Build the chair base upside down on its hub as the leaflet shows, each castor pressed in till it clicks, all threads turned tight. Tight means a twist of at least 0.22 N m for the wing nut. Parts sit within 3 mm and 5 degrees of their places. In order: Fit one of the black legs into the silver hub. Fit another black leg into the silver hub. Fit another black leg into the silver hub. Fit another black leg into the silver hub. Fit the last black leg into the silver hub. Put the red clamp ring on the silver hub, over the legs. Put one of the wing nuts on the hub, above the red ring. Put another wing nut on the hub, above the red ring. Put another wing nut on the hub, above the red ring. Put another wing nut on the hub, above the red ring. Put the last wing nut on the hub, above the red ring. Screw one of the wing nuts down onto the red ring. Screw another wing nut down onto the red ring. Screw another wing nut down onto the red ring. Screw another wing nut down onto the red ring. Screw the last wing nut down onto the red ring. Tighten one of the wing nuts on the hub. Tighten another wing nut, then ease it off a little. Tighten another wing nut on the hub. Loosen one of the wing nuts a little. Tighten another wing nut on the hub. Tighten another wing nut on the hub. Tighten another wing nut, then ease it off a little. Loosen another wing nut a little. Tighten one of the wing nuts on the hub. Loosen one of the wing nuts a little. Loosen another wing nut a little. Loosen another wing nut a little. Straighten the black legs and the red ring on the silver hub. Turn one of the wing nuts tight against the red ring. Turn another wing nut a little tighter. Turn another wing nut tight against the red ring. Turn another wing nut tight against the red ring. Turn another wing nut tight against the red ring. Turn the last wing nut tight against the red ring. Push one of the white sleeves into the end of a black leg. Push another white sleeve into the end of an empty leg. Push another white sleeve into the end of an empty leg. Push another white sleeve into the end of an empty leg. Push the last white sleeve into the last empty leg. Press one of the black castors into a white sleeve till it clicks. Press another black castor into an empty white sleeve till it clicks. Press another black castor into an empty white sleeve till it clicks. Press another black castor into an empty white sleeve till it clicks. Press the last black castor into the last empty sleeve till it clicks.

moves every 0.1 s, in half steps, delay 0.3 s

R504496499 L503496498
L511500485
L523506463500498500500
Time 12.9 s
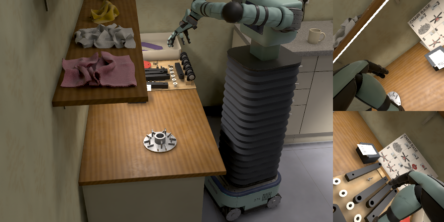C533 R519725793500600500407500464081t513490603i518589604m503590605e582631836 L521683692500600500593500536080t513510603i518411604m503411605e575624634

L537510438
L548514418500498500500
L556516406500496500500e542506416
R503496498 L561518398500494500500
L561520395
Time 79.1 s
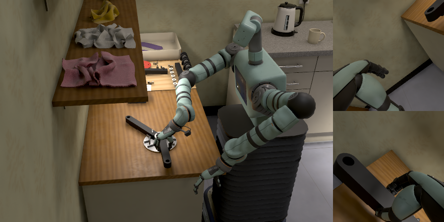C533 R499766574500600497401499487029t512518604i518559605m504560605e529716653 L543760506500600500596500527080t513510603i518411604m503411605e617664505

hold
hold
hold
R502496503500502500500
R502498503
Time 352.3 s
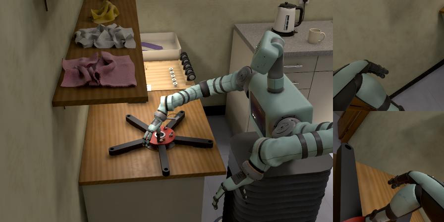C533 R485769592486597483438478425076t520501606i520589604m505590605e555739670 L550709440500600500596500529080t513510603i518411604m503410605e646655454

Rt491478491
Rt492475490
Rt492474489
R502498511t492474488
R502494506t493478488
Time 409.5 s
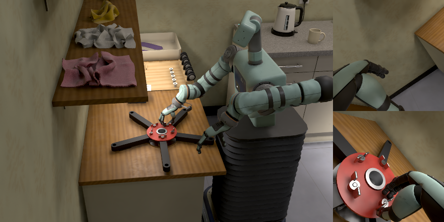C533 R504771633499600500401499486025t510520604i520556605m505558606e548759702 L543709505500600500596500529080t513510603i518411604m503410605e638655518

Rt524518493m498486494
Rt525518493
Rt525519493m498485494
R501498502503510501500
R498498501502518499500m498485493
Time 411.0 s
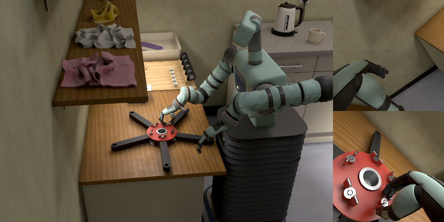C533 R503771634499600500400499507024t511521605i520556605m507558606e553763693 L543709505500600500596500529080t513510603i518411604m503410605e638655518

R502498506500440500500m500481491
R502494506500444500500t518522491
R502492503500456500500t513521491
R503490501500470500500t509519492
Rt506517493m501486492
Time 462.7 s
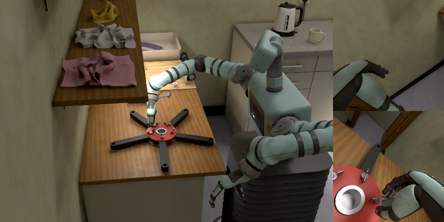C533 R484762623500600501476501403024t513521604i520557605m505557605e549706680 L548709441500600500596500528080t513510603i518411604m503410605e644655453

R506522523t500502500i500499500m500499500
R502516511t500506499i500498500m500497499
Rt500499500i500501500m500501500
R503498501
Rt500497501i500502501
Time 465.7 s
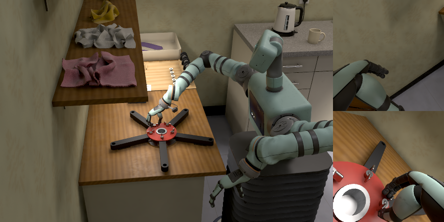C533 R487771632499600500401499490025t507520604i520557606m506558606e558703687 L548709441500600500596500528080t513510603i518411604m503410605e644655453

R502496499501518502500t516508499
Rt517508499m497493497
R502496499500506500500t518509498m497492497
hold
Rt519510498
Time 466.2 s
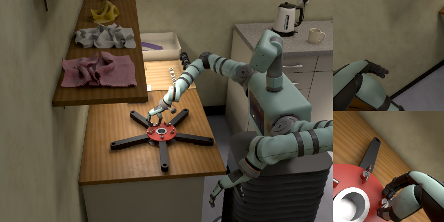C533 R487771632499600500400499502025t509520604i520557606m506558606e557705687 L548709441500600500596500528080t513510603i518411604m503410605e644655453

R502496499500502500500
R503496501502480499500t520511497m498491496
R504496502502452499500t520510497i500501500m498492496
R505498504500442500500t519503497i500507500m498499497
R504496502500444500500t516501497i500507500m499501497
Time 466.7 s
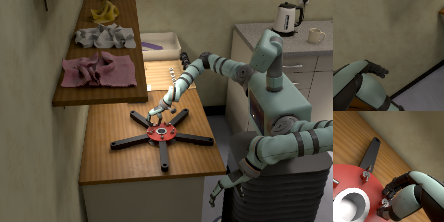C533 R487771632499600500400499499024t510521605i520557606m505558606e557705687 L548709441500600500596500528080t513510603i518411604m503410605e644655453

R501496502500452500500t513498498m499503498e497478499
R499496503501462502500t507498499m500504500
R501492504501474502500t493494502m502505502
R502492503500486500500t487494502m502504502
R501494502500494500500t487495502m502503502
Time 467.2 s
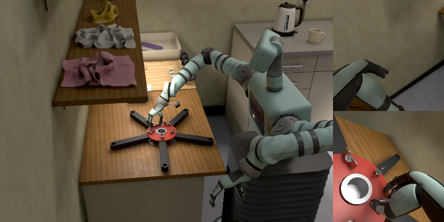C533 R487771633499600500413500450027t529521602i520563606m503559603e559699689 L548709441500600500596500529080t513510603i518411604m503410605e644655453

Rt490498501
Rt494499500
hold
R503496501t499503500i500497500m500498500
R503484501t499506500i500494500m500495500
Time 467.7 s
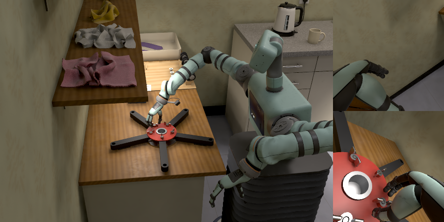C533 R487771633499600500419499442037t515514605i520564606m505564605e559698689 L548709441500600500596500528080t513510603i518411604m503410605e644655453

R503472501i500494500m500495500
R506466498500494500500t500505500i500495500m500494500
R509466496500488500500t500504499i500497499m500498499
R518474490500476500500t500501500i500499500m500499500
R526484485500462500500t500501500m500499500
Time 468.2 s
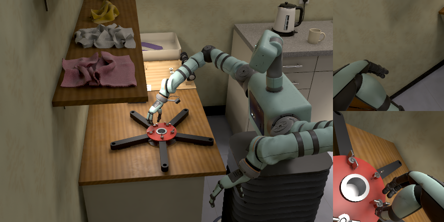C533 R487768633499600500419499442028t513519605i520559606m506560605e560696689 L548709441500600500596500528080t513510603i518411604m503410605e644655453

R534490482499448498500
R540496477501436497500
R545498474501430497500
R545498474499430498500
R547498473499428498500
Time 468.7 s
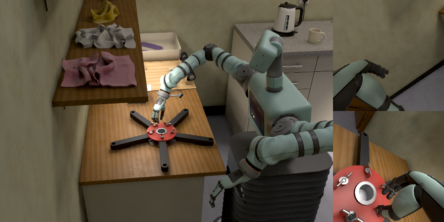C533 R494762630499600500445500417022t513522605i520556606m506557605e561695690 L548709441500600500596500528080t513510603i518411604m503410605e644655453

R547498473500428500500
R540500477500436500500
R534504479501446497500
R526514485501460497500
R518520490502474499500
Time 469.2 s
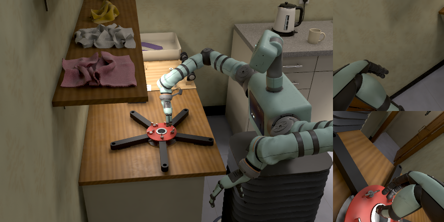C533 R506762622499600500509500400022t513522605i520556606m506557605e558700688 L548709441500600500596500528080t513510603i518411604m503410605e644655453

R512514497502488499500
R504504499
hold
R503498501500500500500
hold
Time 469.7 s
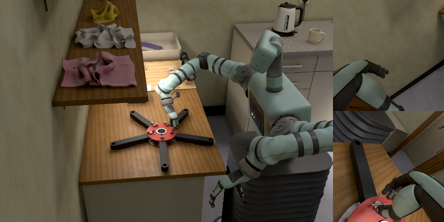C533 R511766619500600501535500406022t513522605i520556606m506557605e554704685 L548709441500600500596500528080t513510603i518411604m503410605e644655453

R501504502
R499512503e499504498
R501516502498500501500e498504497
R501514502
R501512502
R503508501
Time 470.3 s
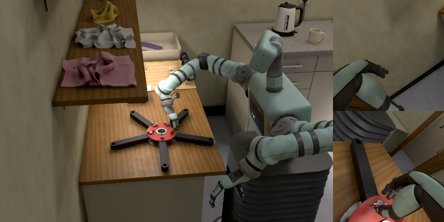C533 R511768619500600501535500406022t513522605i520556606m506557605e554705684 L548709441500600500596500528080t513510603i518411604m503410605e644655453

R502504499500518500500
R502500499500542500500
R503496501501562502500
R504496499501574502500
R502496499498578501500
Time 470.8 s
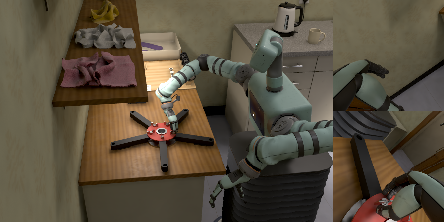C533 R510771619500600500533500406022t513522605i520556606m506557605e554706685 L548709441500600500596500528080t513510603i518411604m503410605e644655453

R500498500498578501500m500498500
R502498499500578500500
R501498497500578500500m499497499
R501498497498578501500
R501498497498580501500m499496499
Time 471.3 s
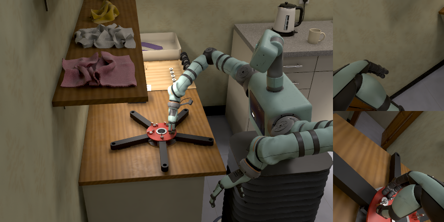C533 R511772619500600501463501407023t512522605i520556606m506558606e562699690 L549709441500600500596500529080t513510603i518411604m503410605e644655453

R499496498499576503500t504502500m499496499
R499496498499568503500t506503500m498495499
R497496499499558503500t508503500
R497496499501546502500t509504500m498494498
R500496500500528500500t511505500
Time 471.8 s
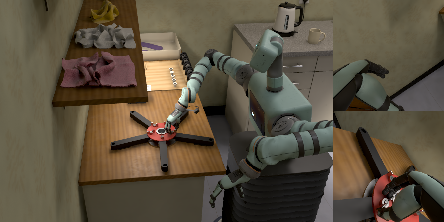C533 R510772618501600500410501456025t508520605i520556606m506559606e564704691 L548709441500600500596500528080t513510603i518411604m503410605e644655453

R501496502500512500500t513506499m498494497
Rt514507499
Rt515508499m498493497
R502496503500500500500t516508499m497493497
R502496503500480500500t517509499m497492497
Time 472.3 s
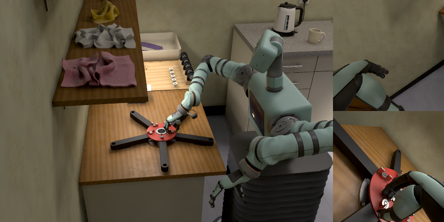C533 R510771617500600500401500488026t506519604i520556606m506558606e560710688 L548709441500600500596500528080t513510603i518411604m503410605e644655453

R503496505500454500500t518507498i500502500m497494497
R505496507501442502500t518501498i500507499m498500497e517460515
R502496506501442502500t516499498m498502497
R501496504500450500500t512498499i500505500m499503498
R501494502500462500500t506498500m499503500
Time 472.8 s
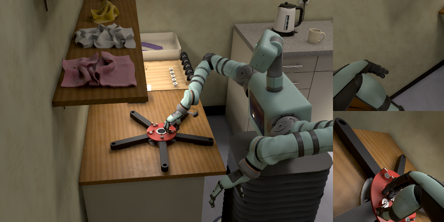C533 R510772618500600500405500469024t511520605i520557606m505558606e563706690 L548709441500600500596500528080t513510603i518411604m503410605e644655453

R501494502500474500500t501498500m501504501
R501492502500486500500t491497501m502503502
R501494502500494500500t488497501m502502502
Rt489498501
hold
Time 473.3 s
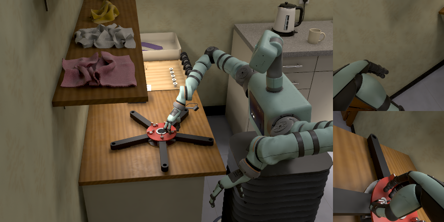C533 R510771619499600500426500432033t526517603i520564605m503562603e564699692 L548709441500600500596500529080t513510603i518411604m503410605e644655453

R502496499
hold
R503492501
R503484501
R503478501
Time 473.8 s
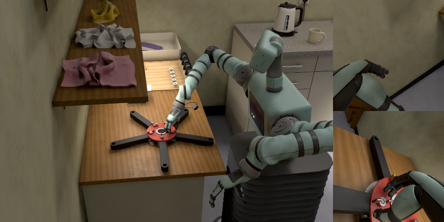C533 R510771619499600500428500430037t513515605i520564605m505564605e564698692 L548709441500600500596500528080t513510603i518411604m503410605e644655453

R503476501
R503482501
hold
hold
hold
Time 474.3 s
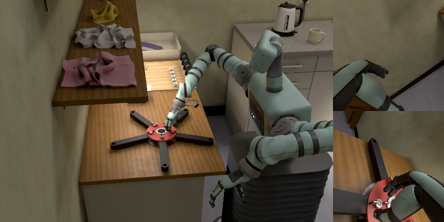C533 R510767619499600500428500430037t513515605i520564605m505564605e565696692 L548709441500600500596500528080t513510603i518411604m503410605e644655453

R500498500e500512500
Re508532504
Re515546507
Re516552506
R503498501e517556503
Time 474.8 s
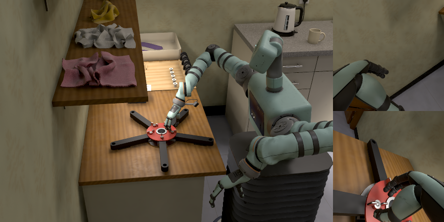C533 R510766619499600500428500430037t513515605i520564605m505564605e565696692 L548709441500600500596500528080t513510603i518411604m503410605e644655453

Re516562499
Re519572496
R503498501500500500500e520580491
Re516566489
hold
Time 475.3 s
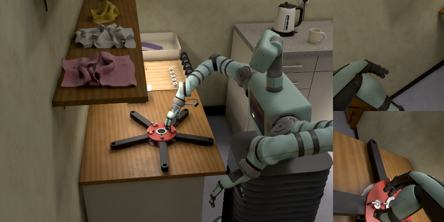C533 R510766619500600500428500430037t513515605i520564605m505564605e570711693 L548709441500600500596500528080t513510603i518411604m503410605e644655453

hold
hold
R499488498500490500500t500505500i500495500m500495500
R496478498500480500500
R492480496500468500500t500505500i500495500m500495500
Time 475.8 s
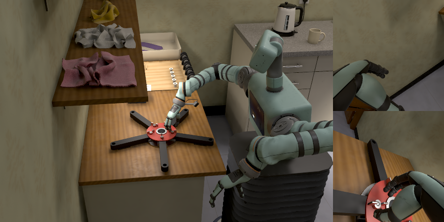C533 R510766619500600500428500430037t513515605i520564605m505564605e573723692 L548709441500600500596500528080t513510603i518411604m503410605e644655453

R490486492500454500500t500502500i500498500m500498500
R488492489500442500500t500504499i500498499m500498499e466514479
R487496487500434500500t500502500i500498500m500498500e457520469
R485496489500430500500t500502500e451518463
R485496489500430500500t500506499i500497500m500497499
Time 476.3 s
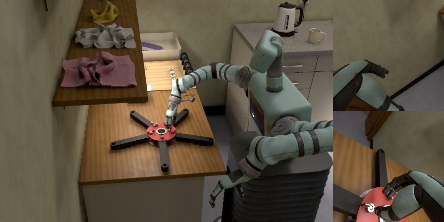C533 R508763617500600501453500412026t513520605i520558605m505558605e569721691 L548709441500600500596500528080t513510603i518411604m503410605e644655453

R485498486500430500500t500501500i500499500m500499500
R484496487500430500500
R485496489500430500500i500501500
R485496489500430500500
R485496489501432502500
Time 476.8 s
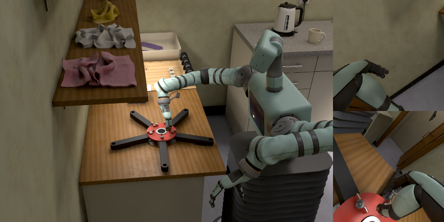C533 R503763614500600500518500402019t513524604i520555605m505556605e556725680 L548709441500600500596500528080t513510603i518411604m503410605e644655453

R487498487503434501500
R488502489503440501500
R489506491501450502500
R494514495501466502500
R498518497501480502500
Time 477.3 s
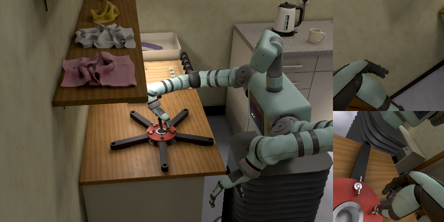C533 R499763610500600499575499434021t513523604i520556605m505556605e540722665 L548709441500600500596500529080t513510603i518411604m503410605e644655453

R500510500501490502500
hold
R503498501500500500500
hold
hold
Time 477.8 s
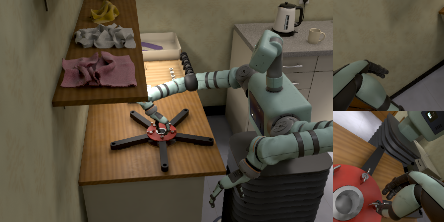C533 R497766609500600500589500454021t513523604i520556605m505556605e535722657 L548709441500600500596500528080t513510603i518411604m503410605e644655453

R501490502
R502482503
R504478502
R503476501
R501484502
hold
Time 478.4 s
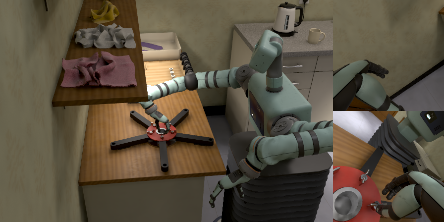C533 R497764609500600500589500454021t513523604i520556605m505556605e535721657 L548709441500600500596500528080t513510603i518411604m503410605e644655453

hold
hold
R503496501e493482500
Re491462504
Re491452504
Re488450501
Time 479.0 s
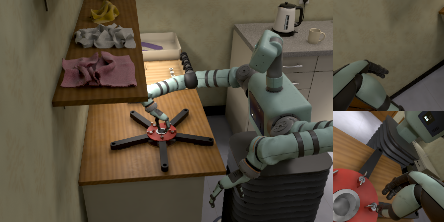C533 R497762609500600500589500454021t513523604i520556605m505556605e534719657 L548709441500600500596500528080t513510603i518411604m503410605e644655453

R501498502500500500500e489450498
Re487450492
Re492458491
hold
hold
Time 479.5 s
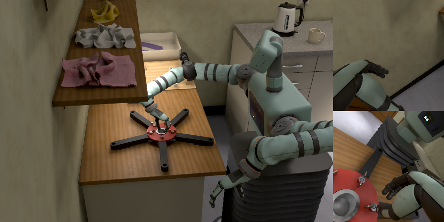C533 R497762609500600500589500454021t513523604i520556605m505556605e532706659 L548709441500600500596500529080t513510603i518411604m503410605e644655453

hold
R504496502500502500500
R515498511500512500500
R526498521500522500500
R538498530500532500500
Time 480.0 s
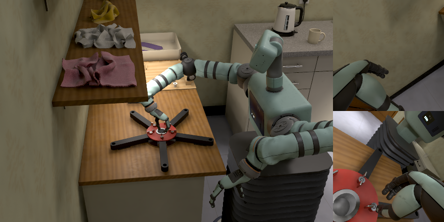C533 R497762609500600500589500454021t513523604i520556605m505556605e531701658 L548709441500600500596500528080t513510603i518411604m503410605e644655453

R543500534498538501500
R538502530498534501500
R529504524499526498500
R520514515499518498500e519496521
R511520509500510500500
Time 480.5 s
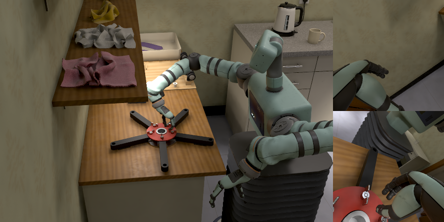C533 R505762615499600500573501432021t513523604i520556605m505556605e539699671 L548709441500600500596500528080t513510603i518411604m503410605e644655453

R506512505
hold
R503498501
hold
R503498501500502500500
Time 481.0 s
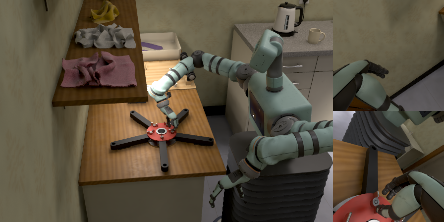C533 R509766619499600500565500424021t513523604i520556605m505556605e545699677 L548709441500600500596500528080t513510603i518411604m503410605e644655453

R503506501499508498500
R502514499499512498500
R500516500500512500500
R501514502500510500500
R503510501
R503506501500498500500
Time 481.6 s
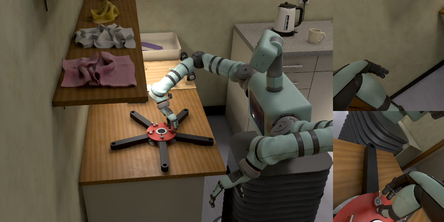C533 R509769618500600500560500420021t513523604i520556605m505556605e545700678 L548709441500600500596500528080t513510603i518411604m503410605e644655453

R503502501501478502500
R503500498501458502500
R501498497500444500500
R501498497500438500500t499500500
R502498496500436500500
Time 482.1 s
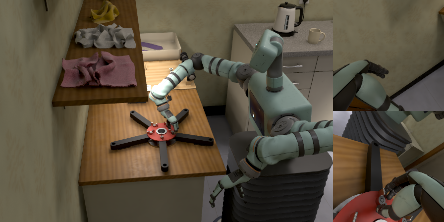C533 R509771618500600500566500425021t513523604i520556605m505556605e545702677 L548709441500600500596500529080t513510603i518411604m503410605e644655453

R505498497500434500500t494501500i501498500
R506498501500434500500t493501500i501497500e473496460
R504498502501434502500t490502500
R505498504503434501500t491502499
R505498504502434499500t490502499i501497499
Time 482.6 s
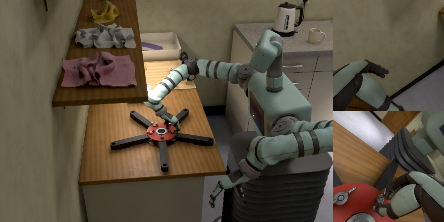C533 R509771617500600499597499476023t520521605i519557606m505556605e537704667 L548709441500600500596500528080t513510603i518411604m503410605e644655453

R504498502500436500500t492502499
R503498501500438500500t494502499
R503498501500450500500i501499500
R504496499500464500500t498501500
R504496499501480502500t499500500i500499500
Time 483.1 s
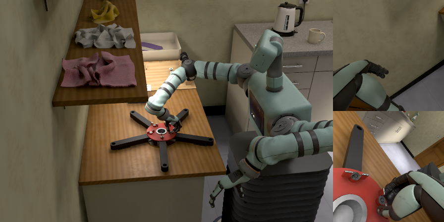C533 R510771618500600500595500531021t511523604i520555605m505556605e532703659 L548709441500600500596500528080t513510603i518411604m503410605e644655453

R503498501500498500500t500498500i500502500m500503500
R501498502500522500500t501497500i500503500
R501496502500542500500i499503500m500502500
R501494502500542500500t503495500i499505500m500504500
R501492502500530500500m500503500
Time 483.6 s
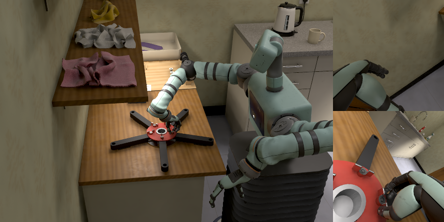C533 R510771618501600500584499554022t509522604i521556605m505557605e531703657 L548709441500600500596500528080t513510603i518411604m503410605e644655453

R501494502500516500500t502498500
hold
Rt501500500
hold
R503496501
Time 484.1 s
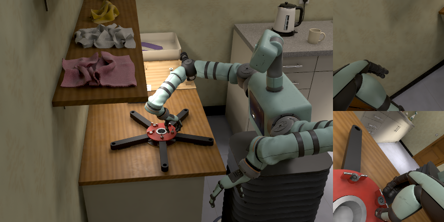C533 R510771618501600500596499529032t512517604i520562605m505561605e532703659 L548709441500600500596500528080t513510603i518411604m503410605e644655453

R503490501
R503482501
R501474502
R501470502498506501500
R501480502498530501500
R501490502500554500500
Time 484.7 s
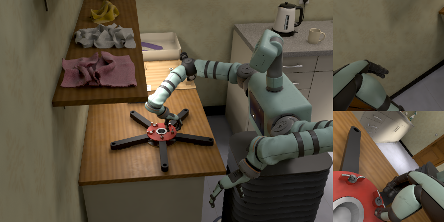C533 R510768618501600500596499529032t513517604i520562605m505561605e532701660 L548709441500600500596500528080t513510603i518411604m503410605e644655453

R502494503500566500500
R502496503498568501500
R501496504498568501500
R502494503500568500500
R502494503498568501500
